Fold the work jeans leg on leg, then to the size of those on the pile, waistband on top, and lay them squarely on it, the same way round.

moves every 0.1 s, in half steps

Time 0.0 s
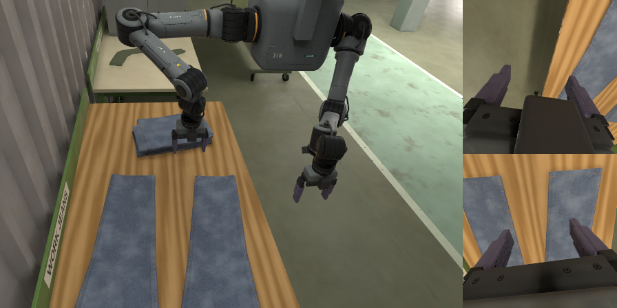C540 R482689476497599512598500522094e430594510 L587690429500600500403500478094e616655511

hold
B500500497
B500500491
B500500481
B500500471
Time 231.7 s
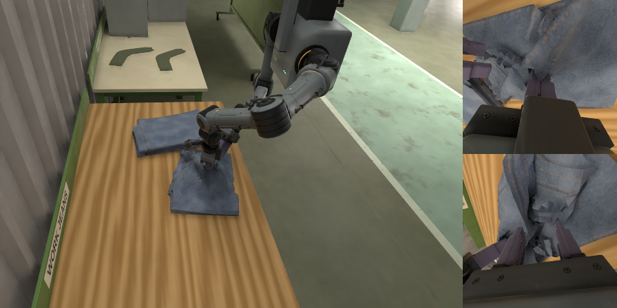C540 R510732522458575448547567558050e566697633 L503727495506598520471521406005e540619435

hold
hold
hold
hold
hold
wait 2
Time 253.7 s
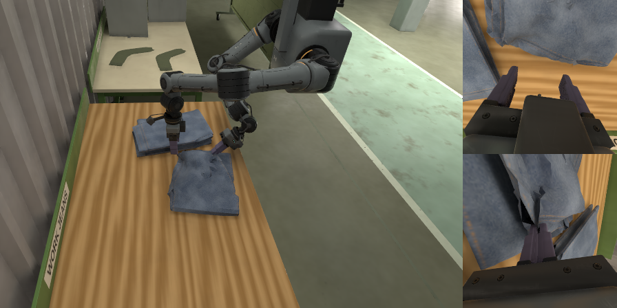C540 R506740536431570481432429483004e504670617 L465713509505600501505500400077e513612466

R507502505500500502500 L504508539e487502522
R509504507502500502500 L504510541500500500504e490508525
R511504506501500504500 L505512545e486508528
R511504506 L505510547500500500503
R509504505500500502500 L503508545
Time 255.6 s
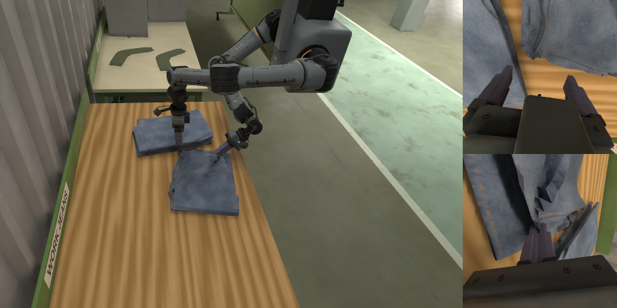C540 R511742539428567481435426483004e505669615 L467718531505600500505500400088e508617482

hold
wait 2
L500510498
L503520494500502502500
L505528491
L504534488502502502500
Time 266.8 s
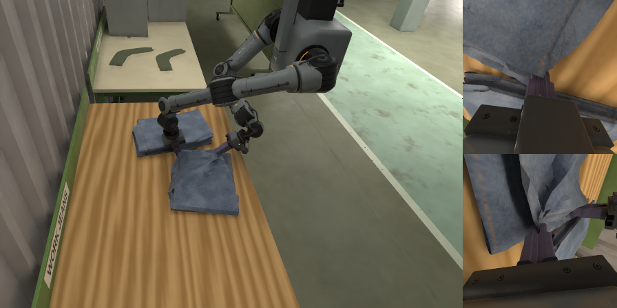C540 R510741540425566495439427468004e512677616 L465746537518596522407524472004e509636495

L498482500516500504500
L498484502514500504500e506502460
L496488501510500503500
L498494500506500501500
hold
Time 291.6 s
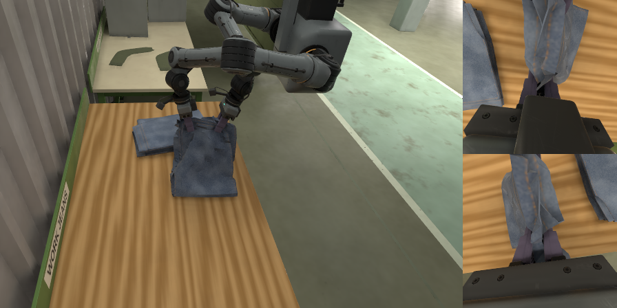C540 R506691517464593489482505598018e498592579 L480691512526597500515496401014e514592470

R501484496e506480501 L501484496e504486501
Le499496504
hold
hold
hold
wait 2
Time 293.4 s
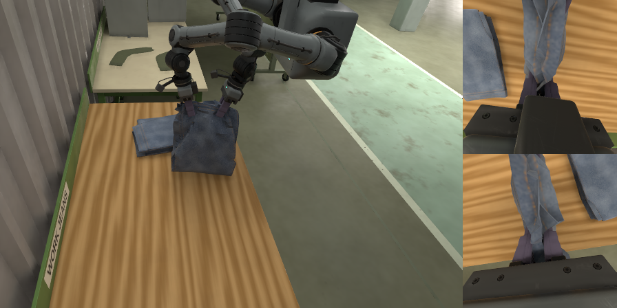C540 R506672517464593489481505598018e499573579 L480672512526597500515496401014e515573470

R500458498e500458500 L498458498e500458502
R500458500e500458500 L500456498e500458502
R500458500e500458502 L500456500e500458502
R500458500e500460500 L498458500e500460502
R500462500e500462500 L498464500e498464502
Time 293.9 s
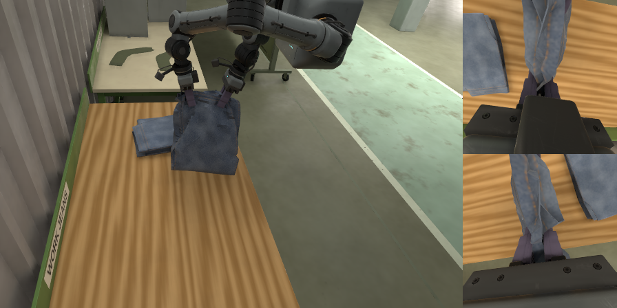C540 R506661517464593489481505598018e499561579 L480660512526597500515496401014e515562470

R500474500e500468498 L500474500e495470503
R500488500 L500488500e498484502
L500496500
hold
hold
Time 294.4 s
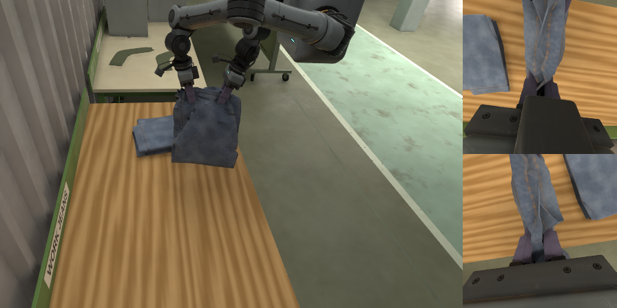C540 R506658517464593489481505598018e499557579 L480657512526597500515496401014e515558470

hold
hold
hold
hold
hold
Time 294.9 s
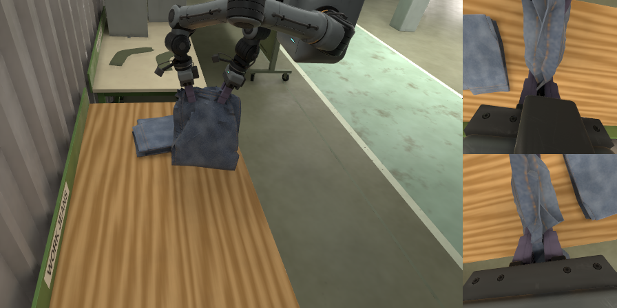C540 R506658517464593489481505598018e499557579 L480657512526597500515496401014e515558470

hold
hold
hold
hold
hold
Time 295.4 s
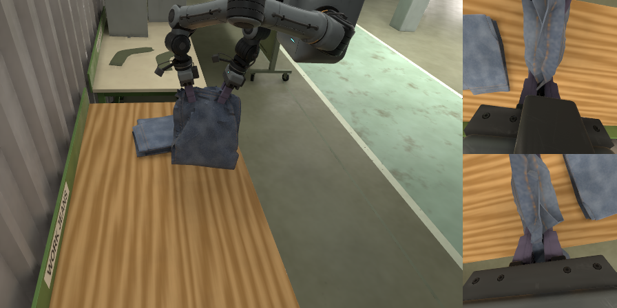C540 R506658517464593489481505598018e499557579 L480657512526597500515496401014e515558470

hold
hold
hold
hold
hold
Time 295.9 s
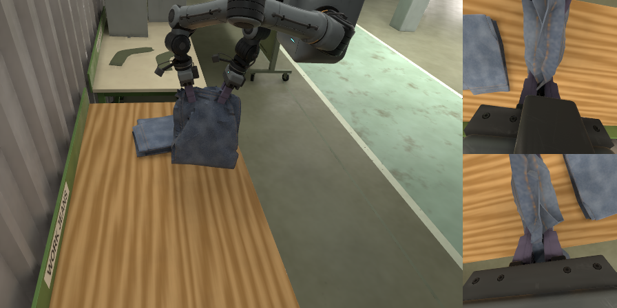C540 R506658517464593489481505598018e499557579 L480657512526597500515496401014e515558470

hold
hold
hold
hold
hold
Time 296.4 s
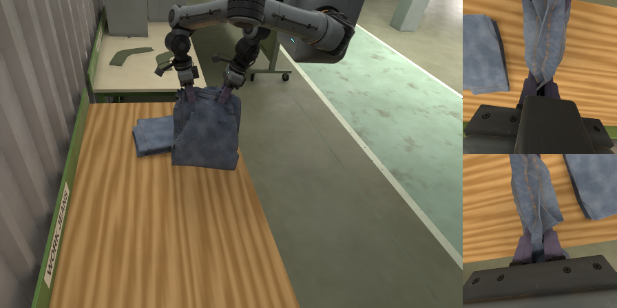C540 R506658517464593489481505598018e499557579 L480657512526597500515496401014e515558470

hold
hold
hold
hold
hold
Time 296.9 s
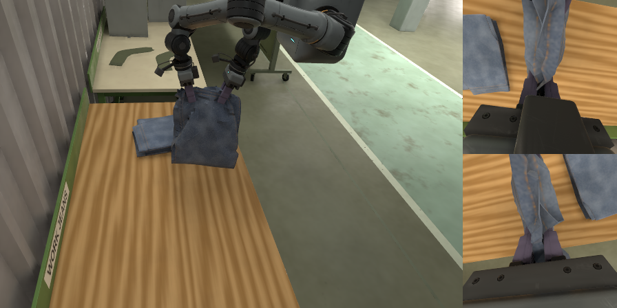C540 R506658517464593489481505598018e499557579 L480657512526597500515496401014e515558470

hold
B501495502
B504485507
B508473513
B512463518
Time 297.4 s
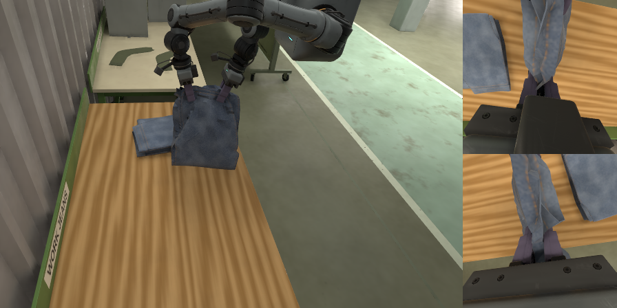C540 R504658520465593488479505598018e496557583 L479657515526597500518496402014e514558474

R498498502 B515454522
B517447526
B519442528
B519440529
B519441529
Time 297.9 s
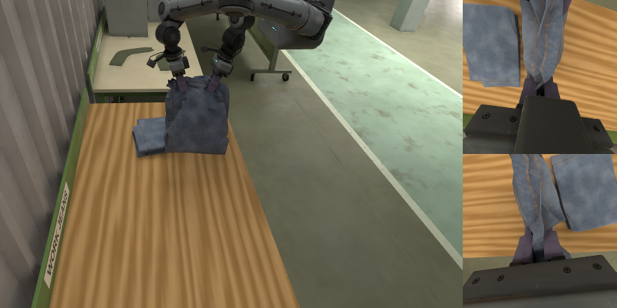C540 R495658537466593485471505596018e479557600 L470657530526597503526496404014e508558494

B518444527
B516450524
B514457521
B511467516
B507478511
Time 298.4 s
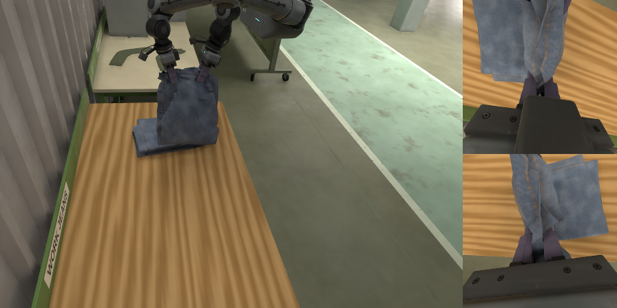C540 R482658555467593482462505592018e463557614 L458657545525597505535496407013e501558511

B503490505
hold
hold
hold
hold
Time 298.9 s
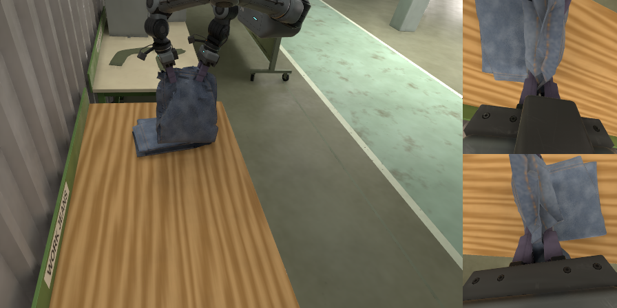C540 R482658556468593481461505592018e461557615 L457657546525597505536496407013e500558512

R500500500 L500498500500500500500
hold
R500498500
L498498500
hold
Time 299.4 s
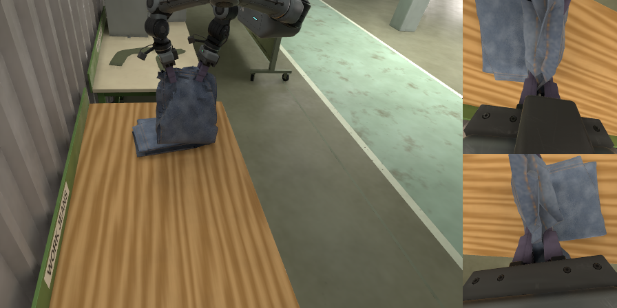C540 R481658556467593481461505592018e461557615 L457657546525597505536496407013e500558512

hold
hold
hold
hold
hold
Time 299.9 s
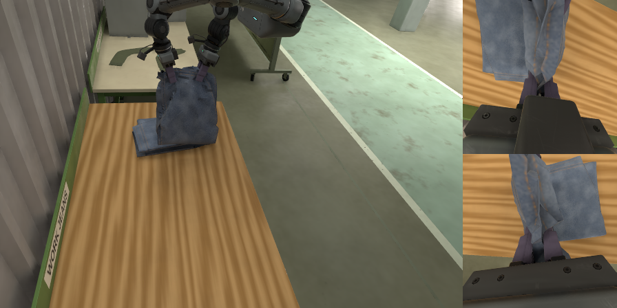C540 R481658556467593481461505592018e461557615 L457657546525597505536496407013e500558512

hold
hold
hold
hold
hold
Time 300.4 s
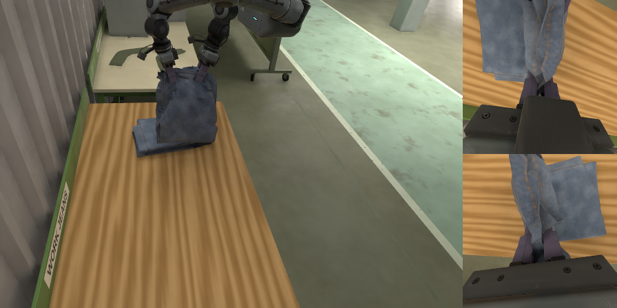C540 R481658556468593481461505592018e461557615 L457657546525597505536496407013e500558512

hold
hold
hold
hold
hold
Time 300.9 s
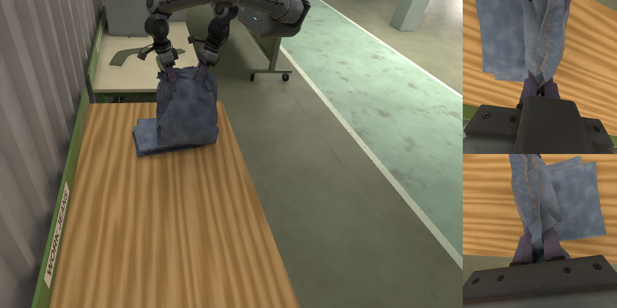C540 R481658556468593481461505592018e461557615 L457657546525597505536496407013e500558512

hold
hold
hold
hold
hold
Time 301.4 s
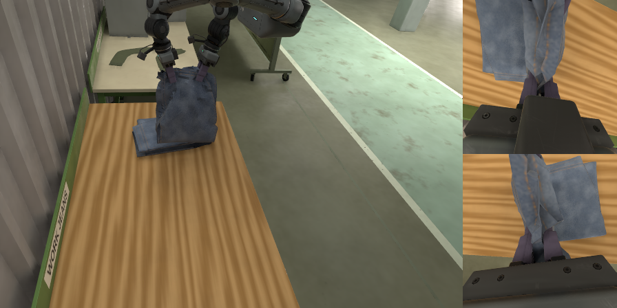C540 R481658556467593481461505592018e461557615 L457657546525597505536496407013e500558512

hold
hold
hold
hold
hold
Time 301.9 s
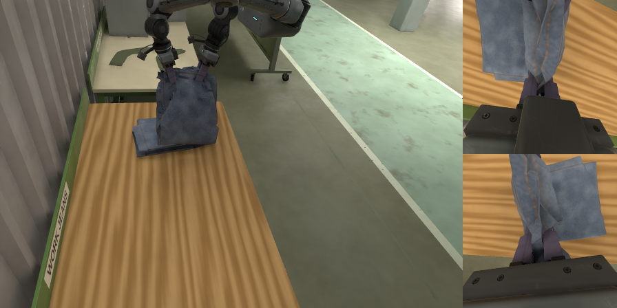C540 R481658556467593481461505592018e461557615 L457657546525597505536496407013e500558512

hold
hold
hold
hold
hold
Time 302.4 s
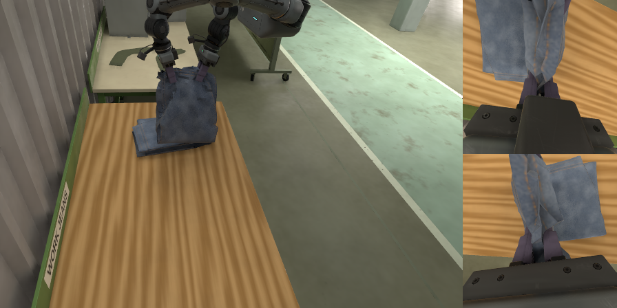C540 R481658556467593481461505592018e461557615 L457657546525597505536496407013e500558512

hold
hold
hold
hold
hold
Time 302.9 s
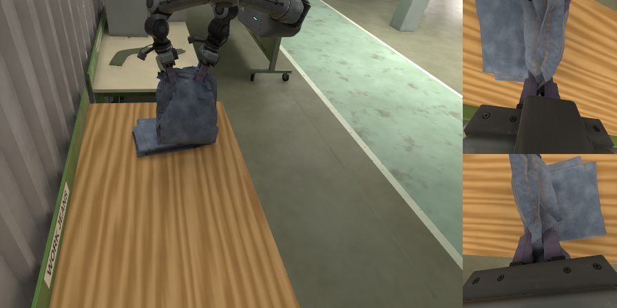C540 R481658556468593481461505592018e461557615 L457657546525597505536496407013e500558512

hold
hold
hold
hold
hold
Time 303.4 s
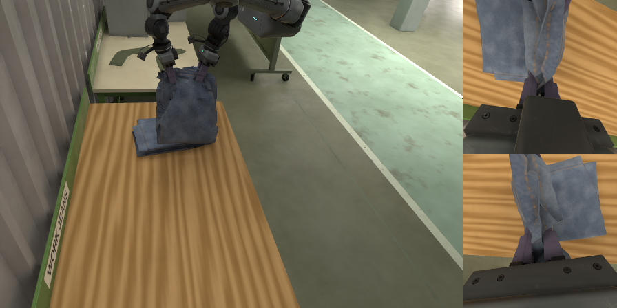C540 R481658556467593481461505592018e461557615 L457657546525597505536496407013e500558512

hold
hold
hold
hold
hold
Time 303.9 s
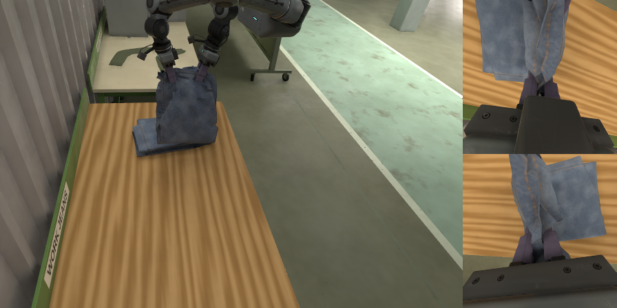C540 R481658556467593481461505592018e461557615 L457657546525597505536496407013e500558512

R499498506500496500500 L502498500500494500500
R498498514500490500500 L504498503500488500500
R495498518500486500500 L503500505500486500500
R495498519500484502500 L503500507500484498500
R495498521500482502500 L505500507500482498500
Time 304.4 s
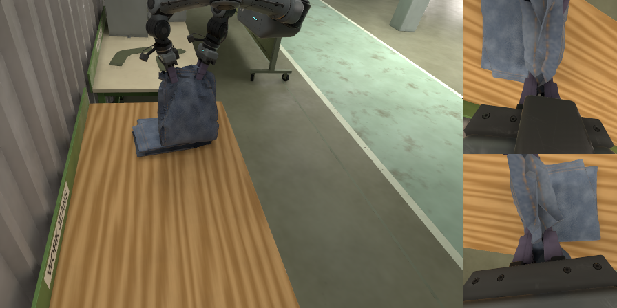C540 R481658560469593478451504587017e458556619 L458658547524597508547496412013e501559510

R495498521500480500500 L507498507500480500500
R494496523500480500500 L507498509502478500500
R496496526500480502500 L508500511502478500500
R496498528500478502500 L510502512500476500500
R496500528500476500500 L510500512500474498500
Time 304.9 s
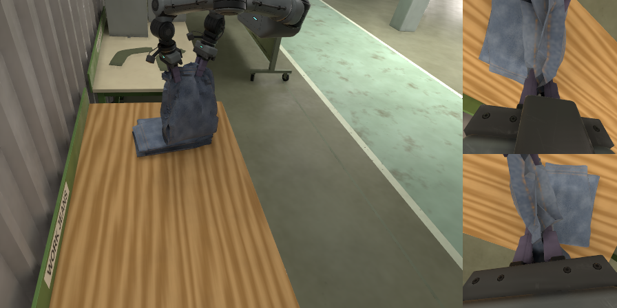C540 R480658568474593473434503575017e452555627 L460658550521597514564497423013e505562506

R494498529500474500500 L510500512502474498500
R494498529500474500500 L512500514502474500500
R496498530500474502500 L514500516500472500500
R496498530500474502500 L513500518500472500500
R496498530500472500500e479492547 L514500516502472500500
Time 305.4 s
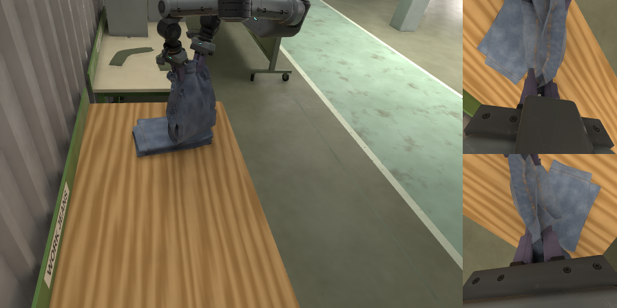C540 R478658576480593468417502556017e446554638 L464658554516597519582498442013e509565501

R496498530500472500500 L515500518502472500500
R496498530500472500500 L517502519502470498500
R496498530500470500500 L515502518502470498500
R496498530500470502500 L517500519502470500500
R498498530498472502500 L517500521500470500500e516502484
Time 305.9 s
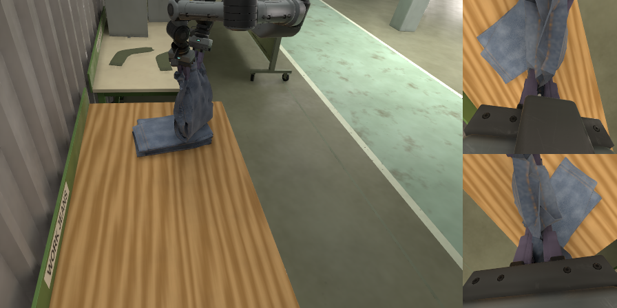C540 R477659584489593464405501531016e440553651 L469659560510597524595498467012e513569496

R500498528498472500500 L519500521500470500500
R498498528500472500500 L519500521500472500500
R498498526500472500500 L519500521500472500500
R498500526500472500500e493500549 L521500523502472500500
R498498526500474500500e495500548 L521500525502472500500
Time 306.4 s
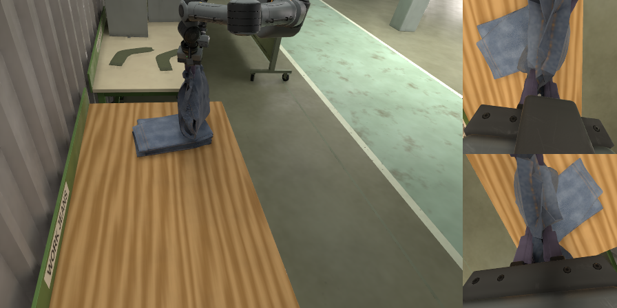C540 R477659591498593463400501508016e437555665 L474659565503597526600499491012e516571493

R498498524498474500500e497502546 L521500523500472500500
R499498522498474500500 L521500525500474500500
R499498522500476500500 L522500526500476500500
R499498520500476500500 L523500524502476500500
R499498518500478500500 L521500521502476500500
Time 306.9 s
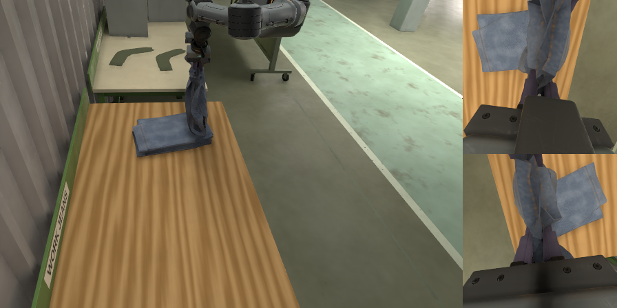C540 R477659598507593464402500482016e436555676 L480660573496597526598499518012e517574492

R499498518498480500500 L519500521500478500500
R500498516498480500500 L519500521500480500500
R500500516500482500500 L517500521500482500500
R500498512500484500500 L516500516500484500500
R500498512500486500500 L514498516502486502500
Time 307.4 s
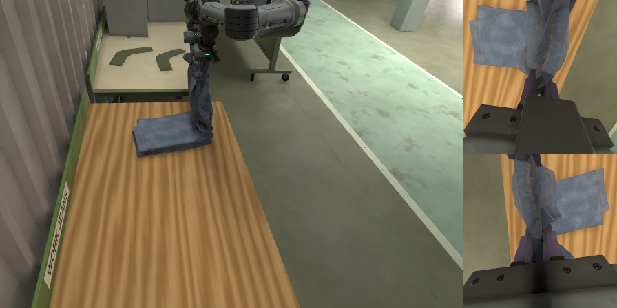C540 R477659602513593465406500465016e436556682 L485660578491597524594500535012e515575494

R501498510500488500490 L512498514502488500500
L507500507500492500500
R498498502
hold
hold
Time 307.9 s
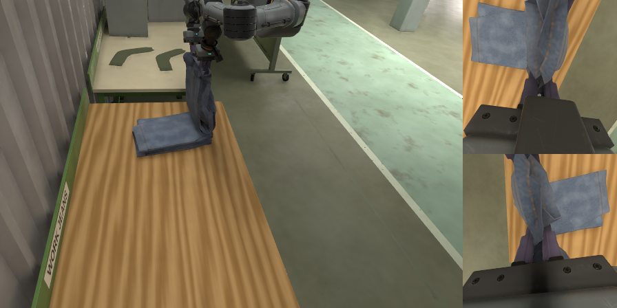C540 R477659603514593466408500462014e437556684 L487660579490597524592500539012e514575495

R500498500498498500493 L500498500
R500498500498498498493
R500498500500500498493
R500496500500500500500
R500496500
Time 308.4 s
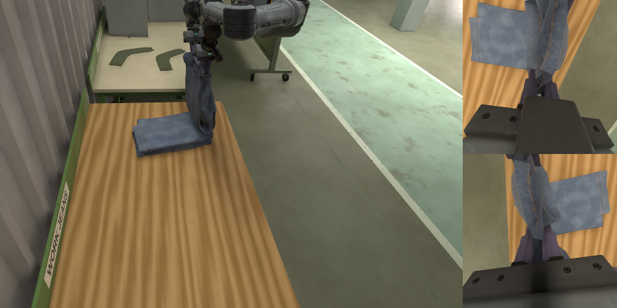C540 R477659603514593466408500461014e437556684 L487660579490597524592500539012e514575495

hold
hold
hold
hold
hold
hold
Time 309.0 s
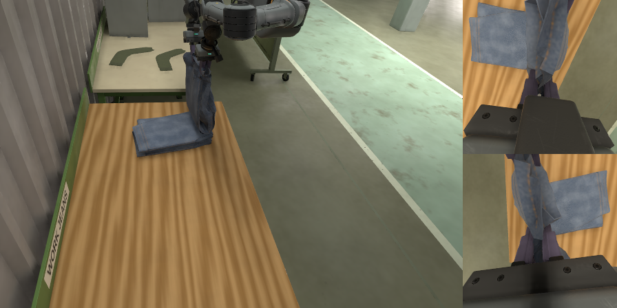C540 R477659603514593466408500461014e437556684 L487660579490597524592500539012e514575495

hold
hold
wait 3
R492506497 L492508497
R485516494 L485516494
R481520491498500502500 L481520491500498502500
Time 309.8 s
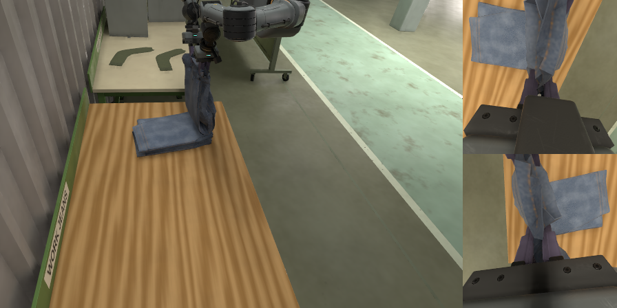C540 R475661603514593466408500461014e436558684 L485662579490597524592500539012e514577495

R477522491 L479522491e497506504
R475524490498502502500 L477526491499498504500
R473526488 L473528488
R473528488499500504500e491538505 L473530488
R470530487e494540501 L470530487499498504500
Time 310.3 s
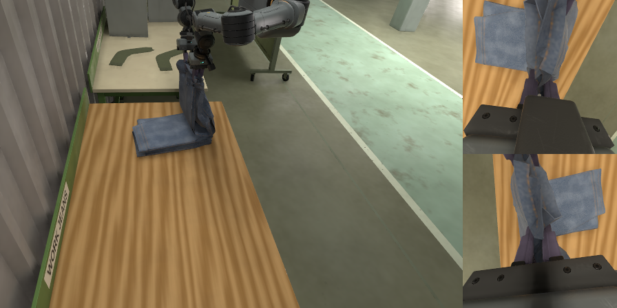C540 R468669600512593465407497462014e434565683 L479670576488597523592502540012e513580495

R466532487497502504500e497528495 L468532487
R464532487 L466532485499500504500
R462532484497502504500 L464532485497498506500
R460534484497502504500 L462534484497498506500
R458534484497502506500 L460534484499498506500
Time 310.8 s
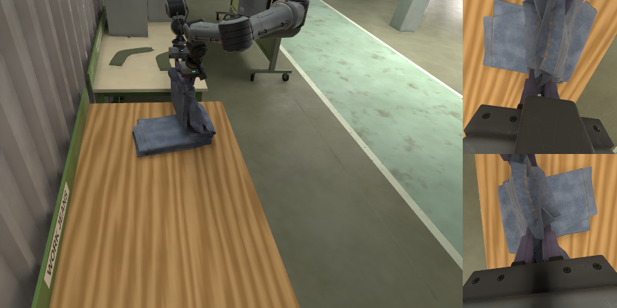C540 R458679596508593463407494464014e433572681 L469679572484596521591507540012e512586496

R456532481497502506500e497544504 L456534481499498506500
R455534479497502506500 L455534479497498506500e493516509
R452534481497502506500 L454534481497498506500e490512511
R450534480495502505500 L452534481499498508500e492516511
R452536481497502506500 L452536481499498506500e492522511
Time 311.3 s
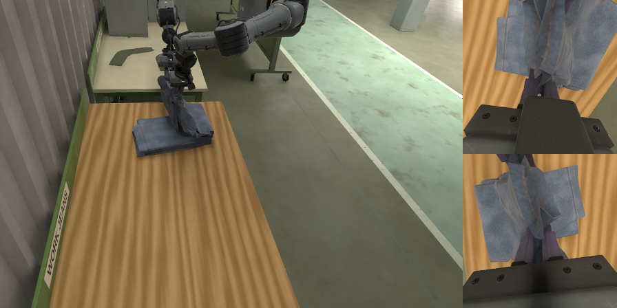C540 R446689590503592461407489466014e433581678 L456690567479596519590512541012e510591499

R455536479497502508500 L453536479497498506500e490518513
R451536479497502508500 L453536479497498508500e490516513
R453538479495502505500 L454536481499496508500
R454538481495502505500 L454538481499496508500
R454538481497504508500 L454540481497498508500
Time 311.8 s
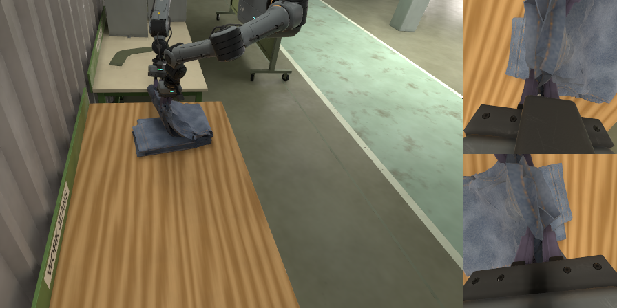C540 R433700585498591459407484468014e433589672 L444700561473595516589518543012e507597503

R454540481497504508500 L454538481497498508500
R456540481497502508500e508548489 L456538481497498508500
R456540481497502508500e510550489 L456538481497498508500
R458540482497504508500e511542483 L458540482499498508500
R458538482495504507500e510534475 L460538482499498508500
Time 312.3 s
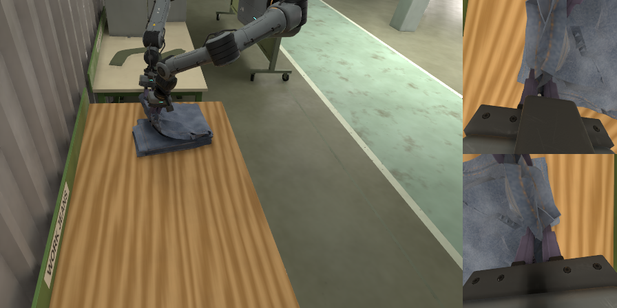C540 R421711580491590458407477471014e435600667 L432712556468594514587524543012e504604509

R460540484495502505500e512532475 L462538482497498506500
R462538484497502506500 L462536484497498506500
R462536484497504508500 L464536487497498508500
R466536485497504508500 L468536485497496508500
R468534487497502508500 L470534487499498508500
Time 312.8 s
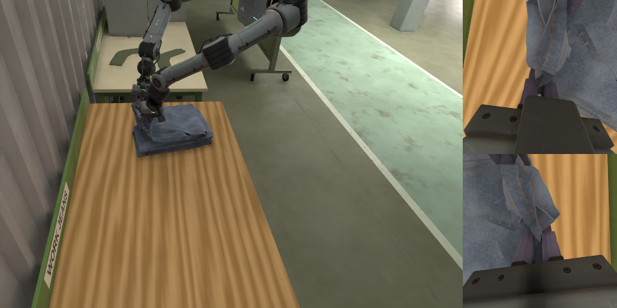C540 R411723576487589456408473473014e439609659 L422723552463592510585529544012e501612518

R470532487497502508500 L472534488499498506500
R470532487497504508500 L472532488497498506500
R473532490497504506500 L475530490497498506500
R475528490497502506500 L477528491499498506500
R475526490497502508500 L479526491499498506500
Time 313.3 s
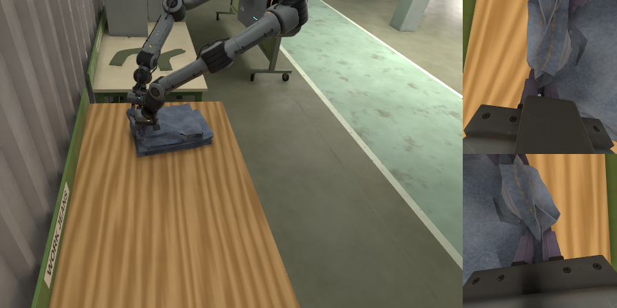C540 R405732573483587454408469475014e445618651 L415732549459591509583533545012e499620527

R477526493 L481524493497498506500
R481526495499502506500 L483520493
R484522498 L487512494497500504500
hold
L498512498
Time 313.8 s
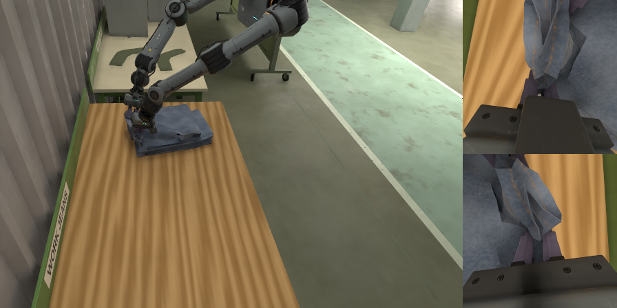C540 R402734571482587454408468476015e449621647 L412735548457590509582535545012e499623532

hold
R494520501
hold
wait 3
R495520503499502506500
hold
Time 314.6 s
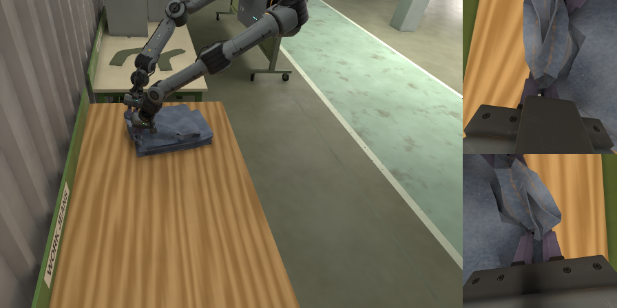C540 R401734571482587454408468476015e449621647 L412735548456590508582536545012e499623532

hold
hold
R497510504 L500504498
R497500504499502506510 L500496498498500502512
R492500501499502504509 L497498495
R486502500499502504523 L491498493498500500526
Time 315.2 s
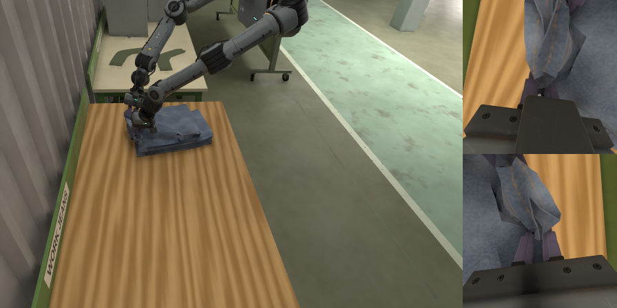C540 R401733571481586454409467476015e447621648 L412734548456590508582536545012e499622531

R482500499 L489496492
R488502500500500502527 L487494492500498502540
R486500498 L485494490
R484496498500500502538 L481494489498500502540
R488498498 L481492489498500502540
